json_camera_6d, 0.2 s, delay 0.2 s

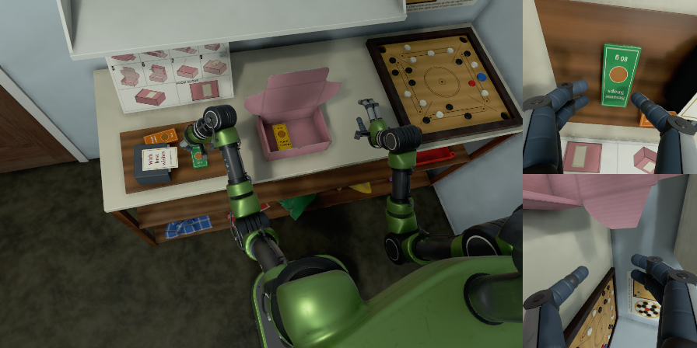R 345 -214 1158, -25 -72 64, 0 -67 -75, 57, tips 0 -38 145, 12 36 146, -12 36 146. L -213 -96 1178, -11 23 97, -97 19 -16, 57, tips 0 37 145, 12 -37 146, -12 -37 147. Base. Camera 1900, 9 -37 -93
{"right": {"position": [0.345, -0.214, 1.158], "rotation": [-0.967, 0.188, -0.170, 0.001, -0.667, -0.745], "gripper": 0.057, "thumb": [0.000, -0.038, 0.145], "index": [0.012, 0.036, 0.146], "middle": [-0.012, 0.036, 0.146]}, "left": {"position": [-0.213, -0.096, 1.178], "rotation": [0.220, 0.954, -0.206, -0.969, 0.189, -0.159], "gripper": 0.057, "thumb": [0.000, 0.037, 0.145], "index": [0.012, -0.037, 0.146], "middle": [-0.012, -0.037, 0.147]}, "base": [0.000, 0.000, 0.000]}

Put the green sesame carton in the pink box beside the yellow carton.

{"right": {"position": [0.346, -0.214, 1.158], "rotation": [-0.967, 0.188, -0.170, 0.002, -0.666, -0.746], "gripper": 0.058, "thumb": [0.000, -0.038, 0.145], "index": [0.012, 0.037, 0.146], "middle": [-0.012, 0.036, 0.146]}, "left": {"position": [-0.214, -0.093, 1.185], "rotation": [0.220, 0.953, -0.207, -0.969, 0.188, -0.163], "gripper": 0.057, "thumb": [0.000, 0.037, 0.145], "index": [0.012, -0.037, 0.146], "middle": [-0.012, -0.036, 0.147]}, "base": [0.000, 0.000, 0.000]}
